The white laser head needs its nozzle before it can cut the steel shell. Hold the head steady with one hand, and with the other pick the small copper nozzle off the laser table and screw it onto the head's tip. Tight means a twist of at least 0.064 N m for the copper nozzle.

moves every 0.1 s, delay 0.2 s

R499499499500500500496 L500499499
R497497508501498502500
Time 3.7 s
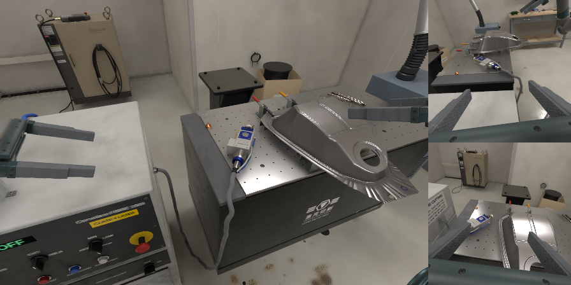C539 R594565359465548580593504537128e651604273 L432584341581547535542496409128e366615261

R493495522502494505494
R489493539503489509500
R485491553504485512494 L499500499
R483489560505483514500
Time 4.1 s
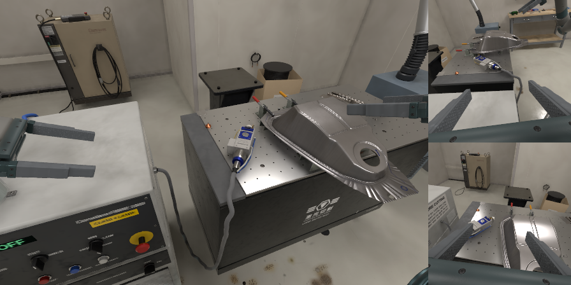C539 R592564365458545579590508543118e651603275 L432584341581547535542496409128e366615262

R482487564505482515494
R481487563505482516500
R481488563505483515494
R480492560505485514500
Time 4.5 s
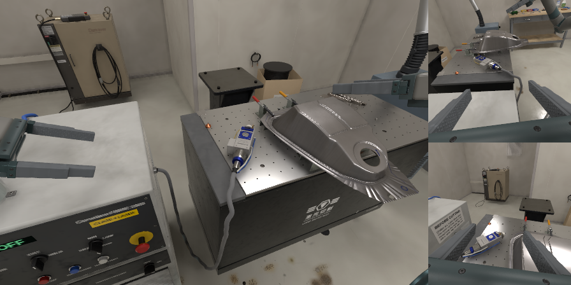C539 R586561386436533569576520562106e650599284 L432584341581547535542496409128e366615261

R478495557503487511494e499464536
R478499549502490508500e502455530
R480501540500494505500e503455523
R482503532500496503500e499464522
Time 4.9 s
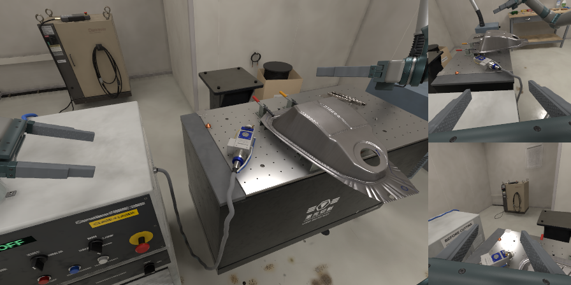C539 R578560406421521557561528574094e650588296 L432584341581547535542496409128e366615261

R483505527499497502497e495474522
R482507524499498501500e490488524
R481509522498499499500e483505528
R479511521497499498496e476519532
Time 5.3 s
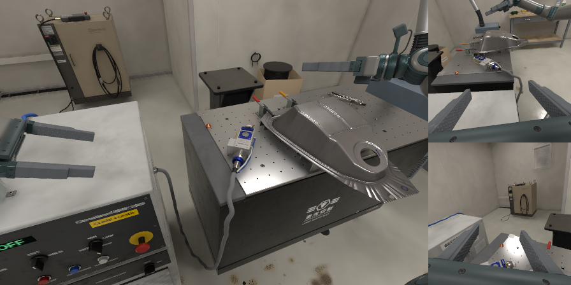C539 R572562417417520553556530577091e649578303 L432584341581547535542496409128e366615261

R472515523495500496500e471522536
R464521526494502494496
R457529526492504491500
R453534525490506488497
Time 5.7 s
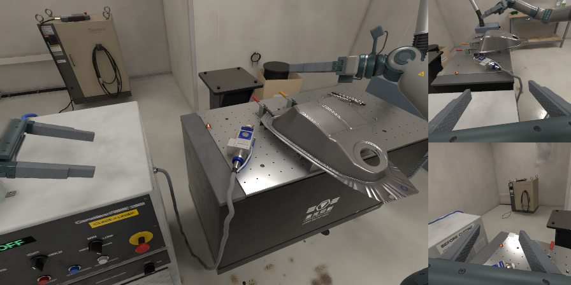C539 R564567425418525551557532576083e640583315 L432584341581547535542496409128e366615261

R451538522489508485500
R449541520488509484496
R449542519488510483500
R448543518488510482496
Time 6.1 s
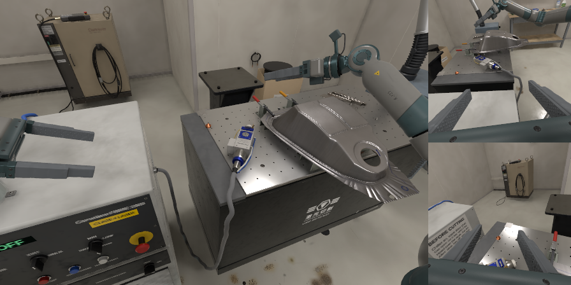C539 R548580433427544553567531567076e630584327 L432584341581547535542496409128e366615261

R449543517488511482500
R449542517488511482497
R450542517488511482500
R450541517488510482496
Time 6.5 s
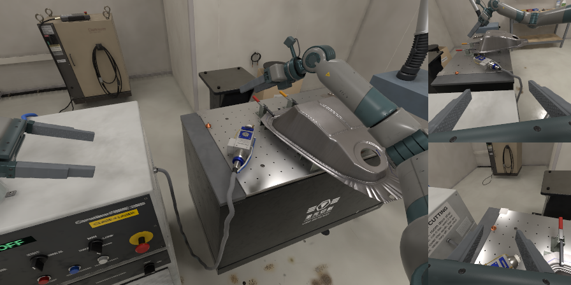C539 R530596440444565552580525554069e614584340 L432584341581547535542496409128e366615261

R450542516488510482500
R450541516488510482497
R451541515488510483500
R452539515489510483500
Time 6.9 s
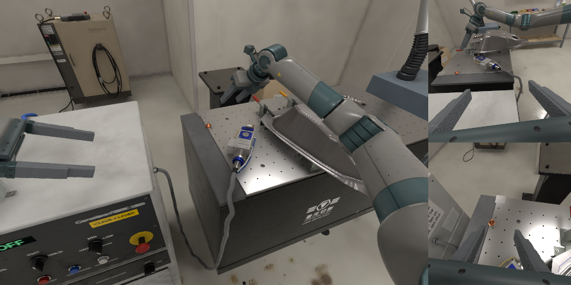C539 R514610446465581546590515541062e589582353 L432584341581547535542496409128e366615261

R459534512490509485500
R467527509492507488500
R480517505495504492500
R490509501498502496497
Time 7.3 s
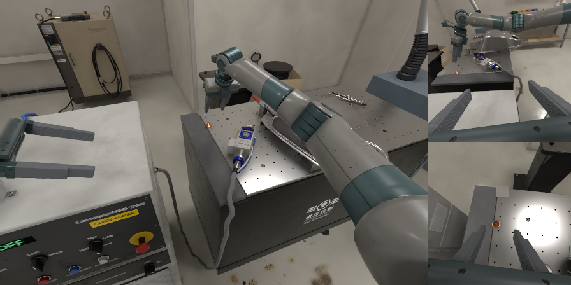C539 R499622451485591538595503531062e561576359 L432584340581547535542496409128e367615260

R498503499500501498497
hold
hold
hold
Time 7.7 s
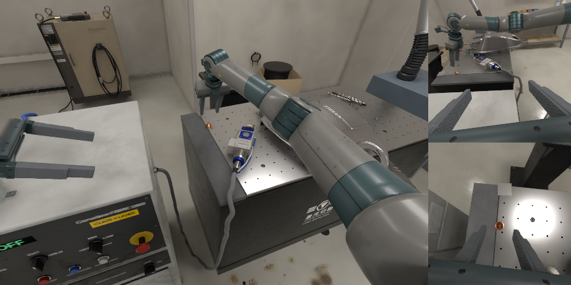C539 R496625452490593537596499529059e554575359 L432584340581547535542496409128e367615260

hold
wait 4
R502498498
hold
R502498498
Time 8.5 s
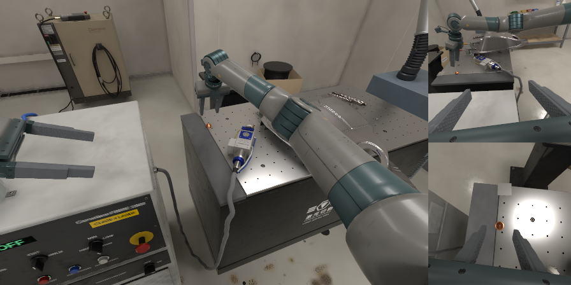C539 R496625452490592537596499529059e554575359 L432584340581547535542496409128e367615260

hold
hold
R499510503500500501497
R497522508500500501491
R496535513
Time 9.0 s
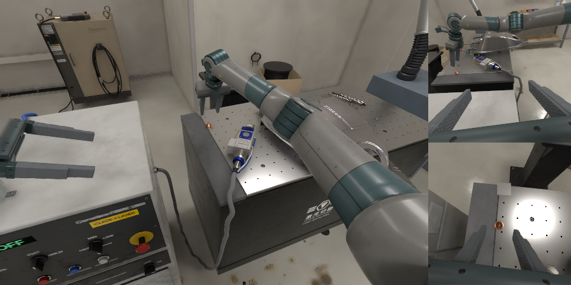C539 R497625452490592537596499529059e555575359 L432584340581547535542496409128e367615261

R495539515
R496535513
R497528509
R499520505
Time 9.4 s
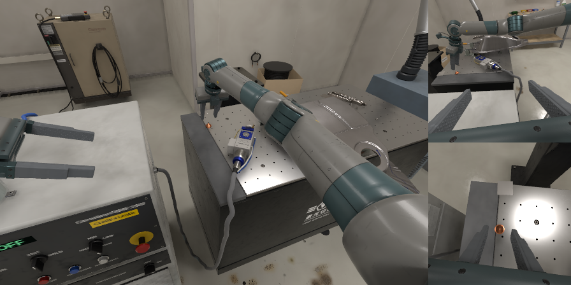C539 R495636456489593536596501529050e545578358 L432584340581547535542496409128e367615260

R500515501501500499497
R500512499
R501510498
R501507498
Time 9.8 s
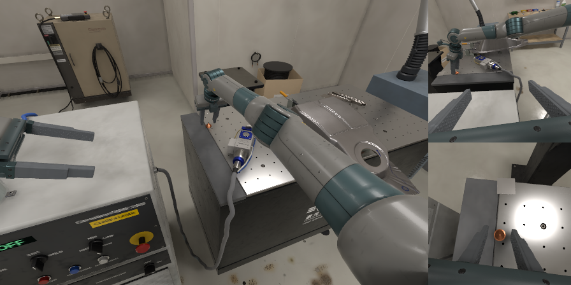C539 R494644459489593536596500529047e540579357 L432584340581547535542496409128e367615260

hold
hold
hold
hold
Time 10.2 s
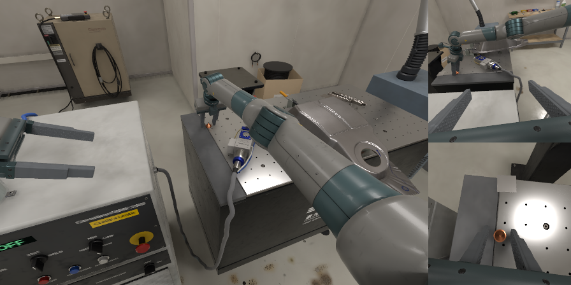C539 R494646459490593536596499529047e539579357 L432584340581547535542496409128e367615260

hold
hold
hold
R501498496
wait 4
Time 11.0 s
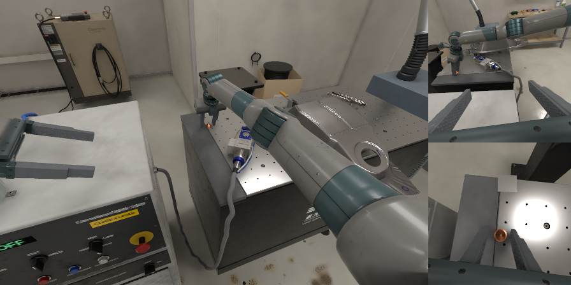C539 R494646458490593537596499529047e540580357 L432584340581547535542496409128e367615260

R501498498500500501460
R501498498500500501460
R501498498500500500464
hold
hold
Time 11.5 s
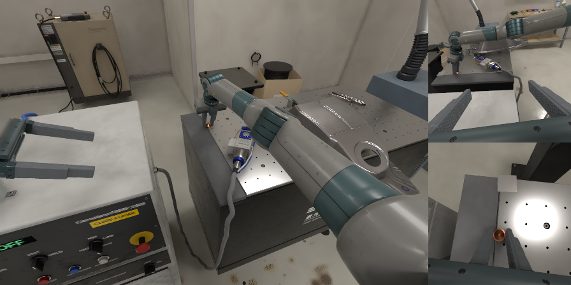C539 R494646458489592536596500529027e540580357 L432584340581547535542496409128e367615260

hold
R502484494 L512503506500497501500
R504469491500499501500 L524508515499494502500
R510456487500495501500 L538514524498491502500
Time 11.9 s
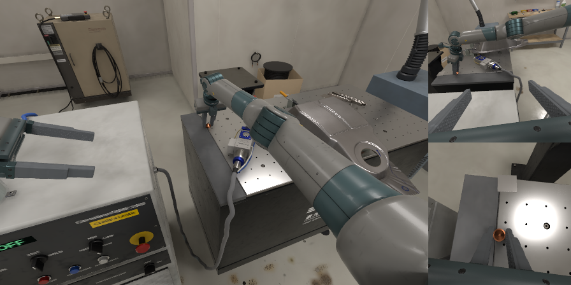C539 R494646458490593536596500529026e541579357 L433584340581547535542496409128e367615261

R517453483499488501500 L546518530497489503500
R527454478499480503500 L551520533497487503500e531511527
R537456474498472505500e563499498 L552521534498487504500e535511529
R545458471499468507500 L552521534498486504500e538511530
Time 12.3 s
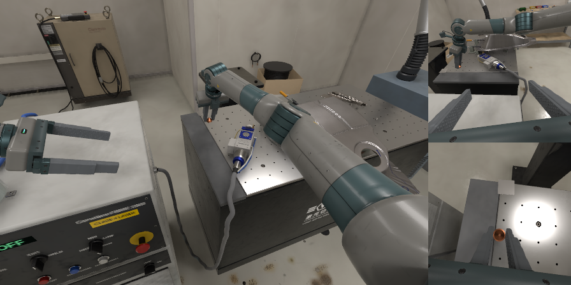C539 R497633454486592536593500536026e556578359 L445589349576550542551494414128e374618268

R548459470500466508500 L552521534498487504500
R548459469502466509500 L551520534497486503500
R547459469503466510500 L550520534497486503500
R547459469505466511500 L550521533497486503500
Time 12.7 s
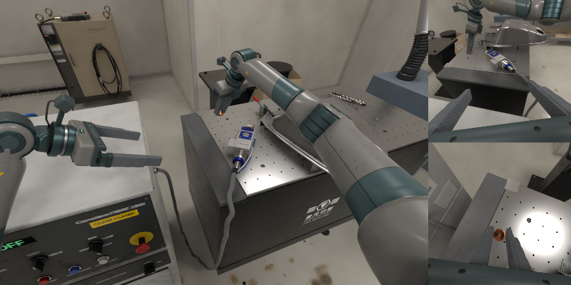C539 R511619445468591528574506566026e580578356 L462597361566555551564495423128e386621278

R546458469506466512500 L550522533498486504500
R546458468508467514500 L550522533498487504500e554505527
R544459466509468515500 L550521533498487504500
R543460465511469516500 L550521533497486503500
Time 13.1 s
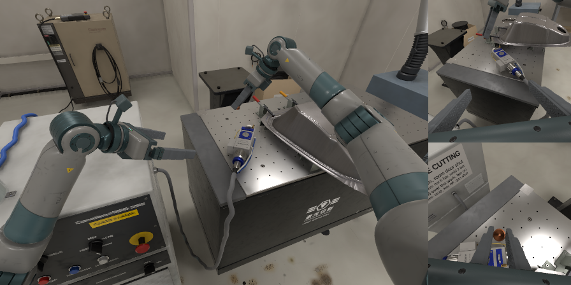C539 R527606435448584517543508590026e598577350 L479604372555559559575495435128e402622288

R542460463512470517500 L550521533497486503500
R540460462513471518500 L549521533497486503500
R539460460514472520500 L549521533498487504500e552487522
R538461459515474521500 L550521532498487504500e542474526
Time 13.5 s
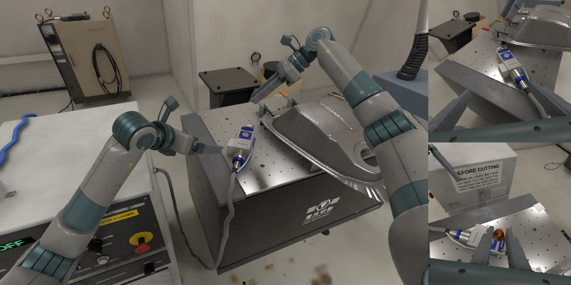C539 R542593424430571505508500600026e611577343 L496612384544563564585495447128e421622296

R537462458516475523500 L549521532498486504500e534462530
R536462457518477524500 L548520531498486503500e532453532
R535463457519478525500 L544519530498487503500e535450530
R535463457520480525500 L536516525498490502500e534456524
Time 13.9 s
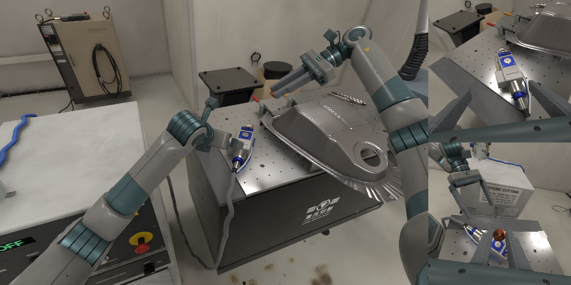C539 R554581411415553493481481596026e620579336 L513619395530567568592498461128e434611305

R534465458519482525500 L526511518498492502500e529464517
R529470464517486522500 L514506510e519478510
R522476472514489518500 L506502504e510488505
R513485483
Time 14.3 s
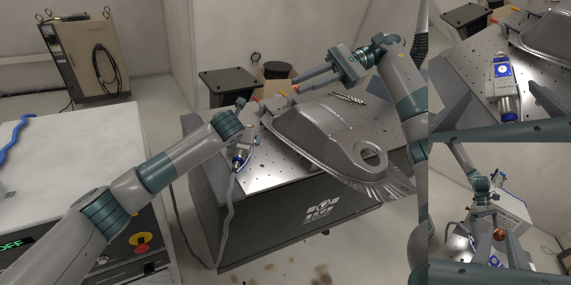C539 R566569397406530483470453583026e627582329 L525625404520570569596500472128e443598312

hold
R501497496501499502500
hold
hold
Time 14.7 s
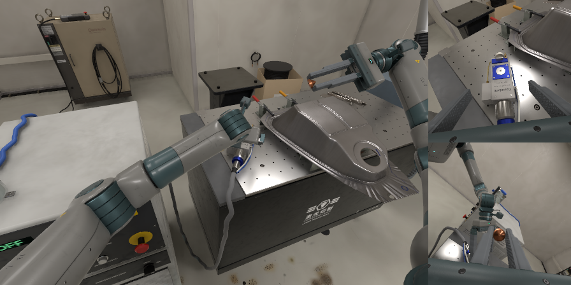C539 R570564392404520478471442576026e628583328 L527625405519570569596500473128e444597312

hold
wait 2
R497498499 L498498498
hold
hold
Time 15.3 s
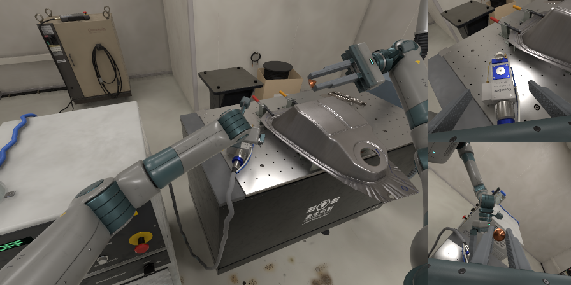C539 R571564392404519479471441576026e628584328 L527625405519570569596500473128e444597312

L499498498
R499499498
hold
hold
L501508504e503496501
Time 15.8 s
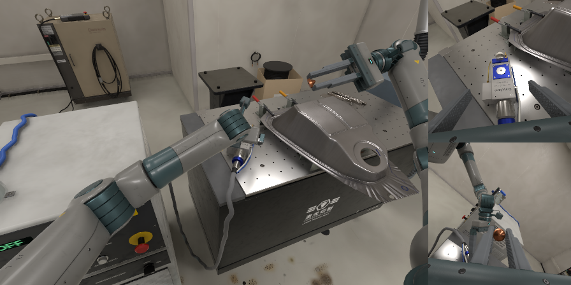C539 R570564392404519478471441576026e628584328 L526625404519570569596500473128e444597312

L503517509500501500500e503491503
L504525513e505488504
L504527514500502500500e506489504
L504528514e509490503
